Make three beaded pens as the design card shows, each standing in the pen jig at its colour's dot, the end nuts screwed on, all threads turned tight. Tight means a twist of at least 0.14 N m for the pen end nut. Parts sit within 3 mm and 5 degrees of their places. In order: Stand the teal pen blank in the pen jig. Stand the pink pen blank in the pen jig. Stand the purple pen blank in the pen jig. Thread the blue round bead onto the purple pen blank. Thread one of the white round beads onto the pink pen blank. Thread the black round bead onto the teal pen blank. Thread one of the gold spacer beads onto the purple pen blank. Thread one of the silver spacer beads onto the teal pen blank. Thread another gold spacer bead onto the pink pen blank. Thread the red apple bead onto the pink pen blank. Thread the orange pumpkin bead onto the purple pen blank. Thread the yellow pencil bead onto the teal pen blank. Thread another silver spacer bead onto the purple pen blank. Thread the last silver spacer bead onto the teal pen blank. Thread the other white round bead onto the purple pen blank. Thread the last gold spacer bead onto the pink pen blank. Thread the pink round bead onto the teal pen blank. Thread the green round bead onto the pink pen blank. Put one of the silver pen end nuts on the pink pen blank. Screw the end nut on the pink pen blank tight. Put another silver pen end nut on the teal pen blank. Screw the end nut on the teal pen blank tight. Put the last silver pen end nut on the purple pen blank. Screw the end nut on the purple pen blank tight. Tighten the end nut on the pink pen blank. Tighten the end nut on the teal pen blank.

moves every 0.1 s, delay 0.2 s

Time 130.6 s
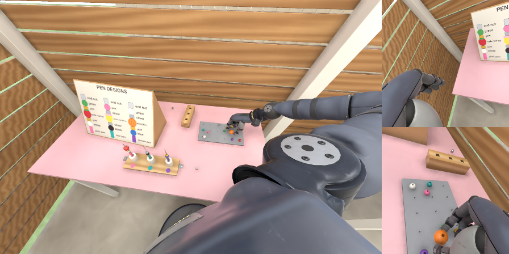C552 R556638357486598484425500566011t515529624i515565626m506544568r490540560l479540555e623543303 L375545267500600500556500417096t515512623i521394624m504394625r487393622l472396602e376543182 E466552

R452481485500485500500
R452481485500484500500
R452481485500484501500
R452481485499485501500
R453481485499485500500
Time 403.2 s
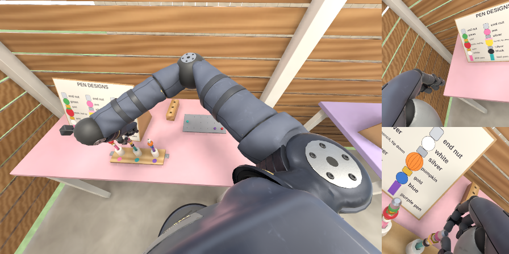C552 R437614329499600500507500600000t516536606i518558608m507545563r490543556l478542551e504546341 L375544267500600500556500417096t515512623i521394624m504394625r487393622l472396602e376542183 E466552

hold
Rt506522486i505478484
Rt503511494i502488493
R500501500500497500500t500499500i500499500
R500501500500488500500t500498500i500502500
R500501501500477500500t500497500i500503500
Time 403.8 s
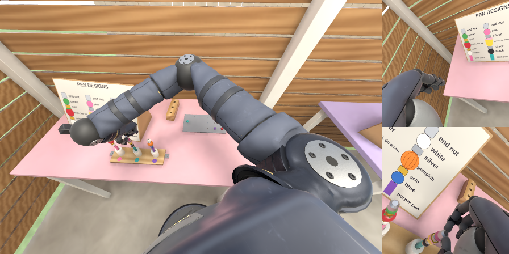C552 R437614329500600500510500599000t516536606i518558608m507545563r490543556l478542551e503547340 L375544267500600500556500417096t515512623i521394624m504394625r487393622l472396602e376542183 E466552

R500500502499463500500t500496501i499504500e527489514
R500500502499452500500t500496501i499504500
R500499502500447500500t500498500m500500501r500499501l500500501e543491518
R500500501500446500500t501499500m500499505r500498504l500499504
R499500501500446500500t502500500m500498507l500499503e538493511
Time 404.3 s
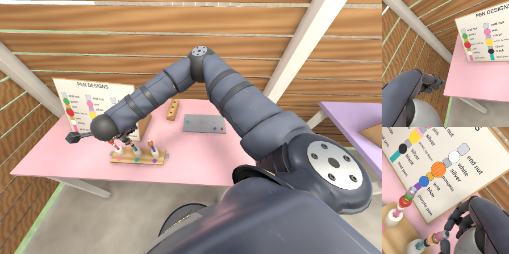C552 R436615330500600499459501591007t515531607i518562608m507545563r490543556l478542551e514543346 L375544267500600500556500417096t515512623i521394624m504394625r487393622l472396602e376542183 E466552

R499500500499447500500m500498508r500499507l501498505e529488506
R498499501499456501500m500500506r500499505l500500503e518484502
R498498501499465502500m500500504r500500504l500500503
R499499501499470501500m500501503r500500502l500500502
R499499501499472500500r500500502
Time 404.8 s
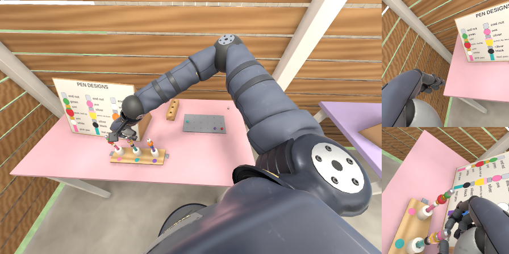C552 R436615330501600500401501515008t517531607i518564608m507543572r490540563l478540556e531537351 L375544267500600500556500417096t515512623i521394624m504394625r487393622l472396602e376542183 E466552

R498499501500471501500e505522504
R498500500500470501500l501500501e505540505
R499501500500470500500r500500501e501545503 Le500500501
R499500499500466500500e492548498
R499500499500458500500l500499501
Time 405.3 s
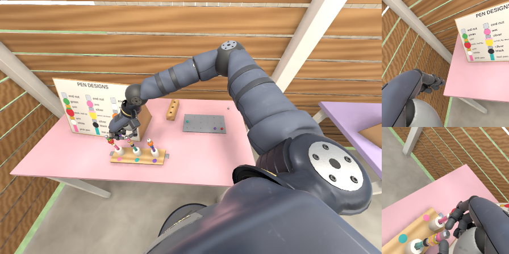C552 R435614330500600500407500462008t517531607i518564608m507544574r490540565l478540558e532549352 L375543267500600500556500417096t515512623i521394624m504394625r487393622l472396602e376542183 E466552

R499500499500452500500
R498500498500448500500
R498500498500445500500l501500500
R499500498500444500500e445495475
R500500498501445500500
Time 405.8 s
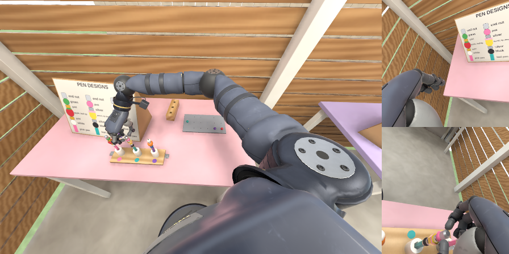C552 R435615329500600500456500410008t517531607i518564608m507544574r490540566l478539560e520562348 L375544267500600500556500417096t515512623i521394624m504394625r487393622l472396602e376542183 E466552

R500499498502446500500e449487469
R500499498502449499500
R500499499502459499500
R501500500501471499500
R501500501501485499500
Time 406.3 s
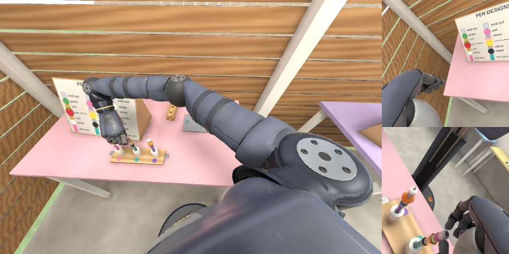C552 R435614328499600498557499418008t517531607i518564608m507544574r490540566l479539559e492558331 L375543267500600500556500417096t515512623i521394624m504394625r487393622l472396602e376542183 E466552

hold
hold
R500500501501500500500
Rt500505500i501494500
hold
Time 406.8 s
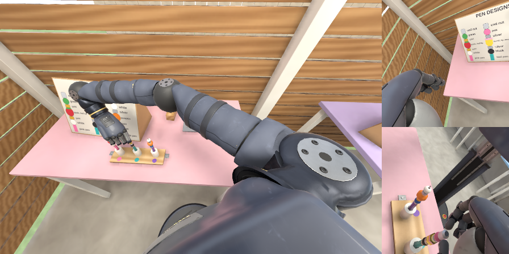C552 R435614328500600499572499431008t517531607i518564608m507544574r490540566l479539559e489557328 L375543267500600500556500417096t515512623i521394624m504394625r487393622l472396602e376542183 E466552

hold
Rt500500499i500498499
Rt501506495i501491494m500500498r500500498l500500499
Rt502515490i503484489m500500497r500500497l500500497
Rt503520487i505480486m500500497
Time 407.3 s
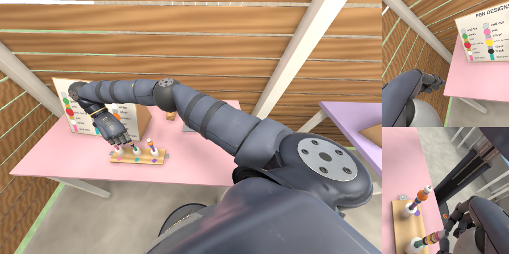C552 R435614328500600500572499431003t517534607i518559608m507544574r490540566l479539559e489557329 L375543267500600500556500417096t515512623i521394624m504394625r487393622l472396602e376542183 E466552

Rt503520488m500500497r500500497
Rt503521487i504479486m500500497r500500497l501501498
Rm500500497l501501498
R500500501500502500500m500500497r500500497l501501498
R500500501500509500500t503521486m500500497l500500498
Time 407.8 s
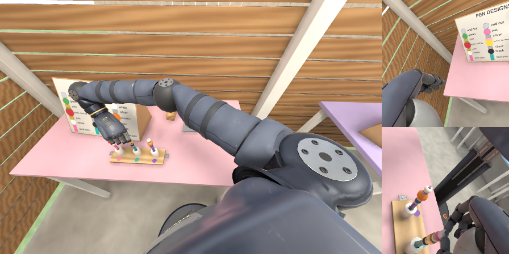C552 R435614328501600499572499431000t517535606i518558608m507544569r490540561l479540555e489557328 L375543267500600500556500417096t515512623i521394624m504394625r487393622l472396602e376542183 E466552

R500500501501517501500m500500497r500501497l500500498
R500500502501525501500e517500516
R500500503500532501500t504522485i505478484m500500497r500501498l500501498
R500500503500538500500t504523484i505477483m500501498r500501498
R501500503500542500500m500501498
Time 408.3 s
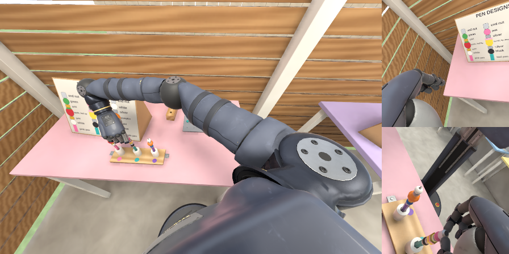C552 R434614328500600500543500410000t517536606i519558608m507544565r490541558l479540553e495558335 L375543267500600500556500417096t515512623i521394624m504394625r487393622l472396602e376542183 E466552

R501500503500544501500r500501499l500501499e543503527
R501500503500545501500r500501499
R502500503500545501500
R502500503500545501500e544498518
R502500503500544500500
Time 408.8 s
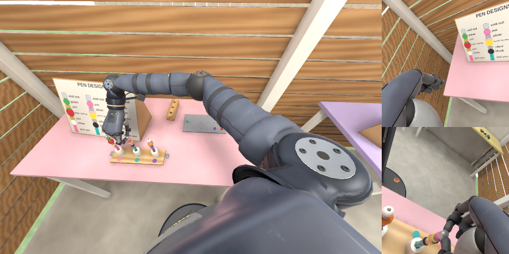C552 R435615329501600500474500403001t516536606i519558608m507545563r490542556l478542551e512560345 L375544267500600500556500417096t515512623i521394624m504394625r487393622l472396602e376542183 E466552

R502500502500544500500e535487511
R502501501500543501500
R502501501501541501500e522476506
R502500501500537501500
R502500500500533501500
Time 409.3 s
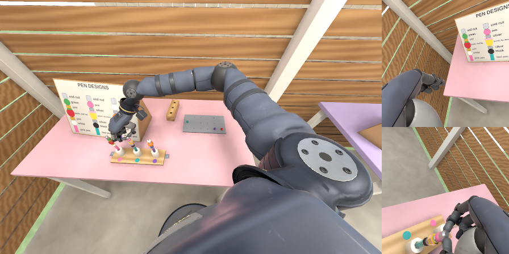C552 R435615330501600500413500451000t513536606i519558608m507545563r490542556l478542551e531557352 L375545267500600500556500417096t515512623i521394624m504394625r487393622l472396602e376542183 E466552

R503501498500527500500t506518488i504481486e502482500
R503501497500520499500
R503501496500511499500i504480486
Rt507519487i505479485
Rt507520486i505479484
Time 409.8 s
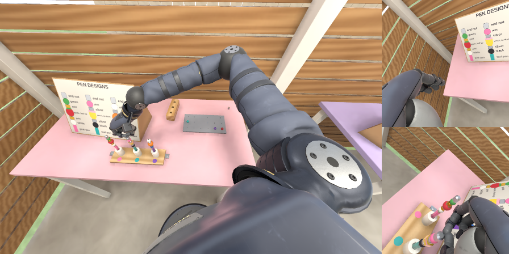C552 R435614331500600499400500499000t514543603i520551606m507545563r490542556l478542551e535546352 L375544267500600500556500417096t515512623i521394624m504394625r487393622l472396602e376542183 E466552

Rt507520485i505478483
R501499499500500500500t507521484
hold
Rt507522483i505478481
hold
R501500500500500500500
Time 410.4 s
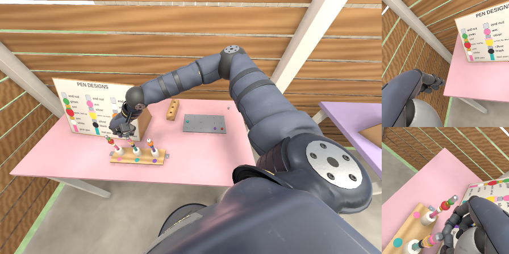C552 R435613331500600499400500501000t514543605i519550607m507545563r490542556l478542551e535545352 L375544267500600500556500417096t515512623i521394624m504394625r487393622l472396602e376542183 E466552

hold
Ri506478481
Ri506479480
R500500500500500500500t507521482
Rt507520482i506480481
Ri506481481
Rt507519482
Ri507482481
R502501499t506516484i506485484
R503503496501498500500t504505493i502495492m500499504r499500503l501499503
R504504494501493499500t503490501i501512501m500497506r500498508l501497505
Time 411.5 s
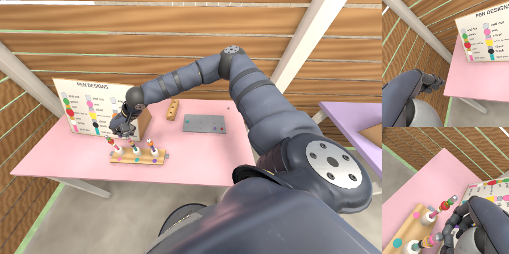C552 R435614331499600499400499502000t514543604i520550607m507545563r490542556l478542551e535546352 L375544267500600500556500417096t515512623i521394624m504394625r487393622l472396602e376542183 E466552

R503503494501484499500t502482502i500519503m499499510r500498506l501498507
R502502494500476500500t503481504r500499503
R501502495500470500500t503484505i499510502m500501505r500500502l500500504e498522500
R498499499500467500500t502496501i499501501r500500502l500500502e494535498
R498500500500463500500t500502500i499498500m500500501e489536496
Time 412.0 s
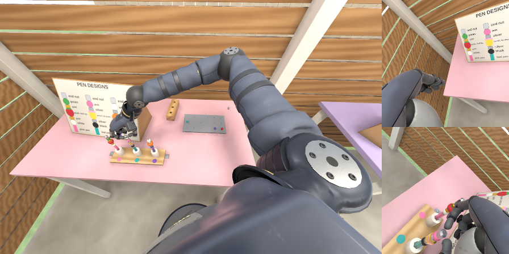C552 R436615330500600500403500475014t516526605i520568608m506543573r490541563l479539558e534550352 L375544267500600500556500417096t515512623i521394624m504394625r487393622l472396602e376542183 E466552

R499501500500458500500t500504499r500500502
R499501498500458500500t500504499i500498499
R498499498500465501500
R499500498500477501500t500502500i499498500
R500500499500489500500
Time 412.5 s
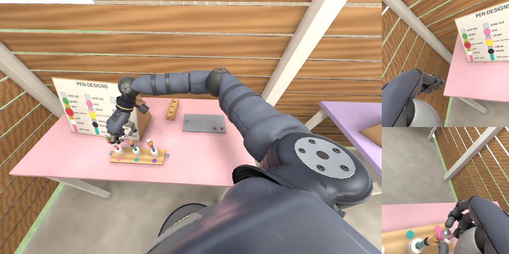C552 R435614329500600500442500419012t517528605i519566608m506544574r490540566l479539559e523562349 L375543267500600500556500417096t515512623i521394624m504394625r487393622l472396602e376542183 E466552

Rt500501500
Rt500501501
hold
Rt500503501i500495500
R499500500t500504501
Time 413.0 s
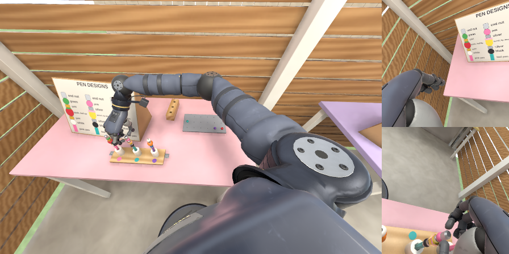C552 R435614329500600500455500411010t517530606i518565608m506543574r490540566l479539559e521563348 L375543267500600500556500417096t515512623i521394624m504394625r487393622l472396602e376542183 E466552

R499500501
R499500501i501495499
R500500500500504500500t501502500i501495500
R501500500500511500500t500500499i500499499
R502500501500519500500t501506495i501493495m500500499r500500499l500500499e518495506
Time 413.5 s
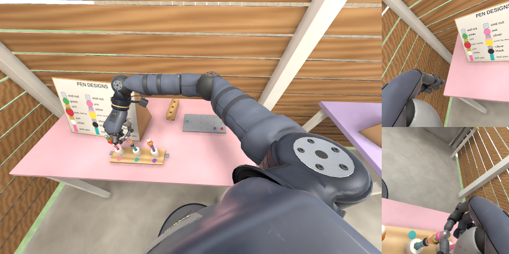C552 R434614329500600500453500412003t517533607i518559609m506543574r490540566l479539559e521563348 L375543267500600500556500417096t515512623i521394624m504394625r487393622l472396602e376542183 E466552

R502500501500528500500t502516490i503484489m500500497r500500497l500500497
R502500501500533500500t504523485i505478484l501500497
R502500500500535500500t503519489i504482489m500500497r500500497
R501500500500533500500t504517491i503484491m500500497r500500497l501501498e517484505
R501500500500526500500t504512494i502488494m500500497l501500498
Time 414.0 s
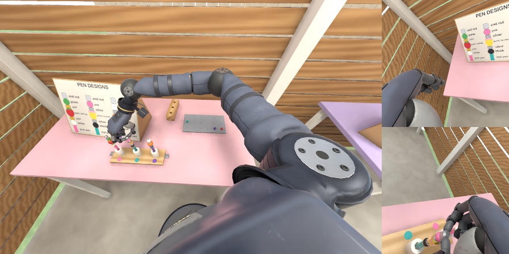C552 R435615330501600500420500440001t516534605i519558607m506543571r490540563l479539557e529561351 L375544267500600500556500417096t515512623i521394624m504394625r487393622l472396602e376542183 E466552

R501500500500517500500t505511494i502490494m500500497r500500497l500500498
R501500500500508500500m500500497r500500497l500500498
R501500500500503500500t505514493i502488493m500500497l500500498
Rt506516491i503485491m500500497r500501497l500501498
Rt505518489i502483489m500500497l500501498
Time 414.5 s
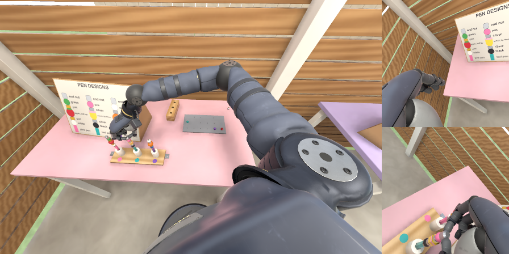C552 R435615330500600500405500470001t515534606i519557607m506544567r490540559l479540554e535556352 L375544267500600500556500417096t515512623i521394624m504394625r487393622l472396602e376542182 E466552

Rt505515492i498486491m500501498
Rr499501499l500501499
Rt506517490i503484490m500501499l500501499
R500500499t506520487i504482488r499502499
Rt507522485i505480486
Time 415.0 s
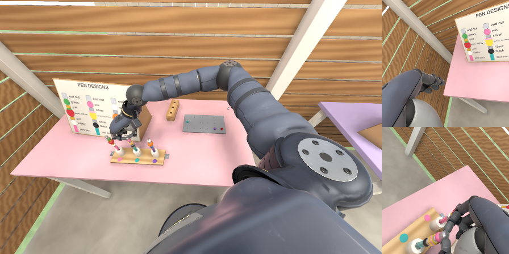C552 R436616330500600500404500471001t515535606i518557608m506544563r490541556l478541551e535556352 L375544267500600500556500417096t515512623i521394624m504394625r487393622l472396602e376542182 E466552

R501500499500502500500t507524483i505479484
R501500499500507500500
R501500498500514500500e502491501
R501500498500521500500
R501500499500524500500
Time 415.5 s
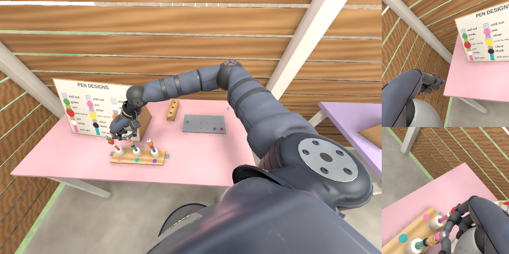C552 R436615330500600499402500481001t515535606i519557608m506545563r490543556l478542551e536554352 L375544267500600500556500417096t515512623i521394624m504394625r487393622l472396602e376542183 E466552

R500500500500521500500
R500500500501515500500
R500500499501508500500
hold
hold
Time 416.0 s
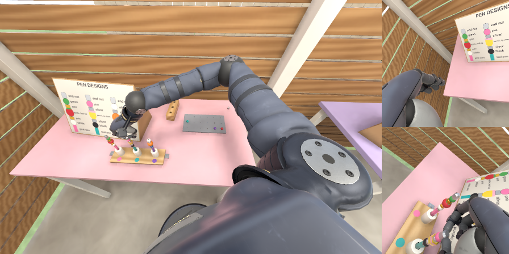C552 R436615330500600500401500511001t515535606i519557608m506545563r490543556l478542551e535552353 L375543267500600500556500417096t515512623i521394624m504394625r487393622l472396602e376542183 E466552

R500500499500506500500
R500500499500513500500
R500500499500520500500
R500500499500524500500e489500498
R500500499500522500500
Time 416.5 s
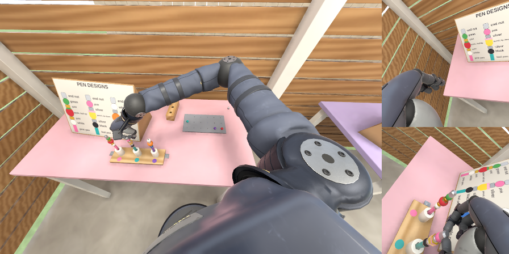C552 R436615330500600500404500528001t514535606i519557608m506545563r490543556l478542551e534553352 L375543267500600500556500417096t515512623i521394624m504394625r487393622l472396602e376542183 E466552

R500500500501517500500
R500500499501510500500t510524483
hold
hold
R499500499500507499500
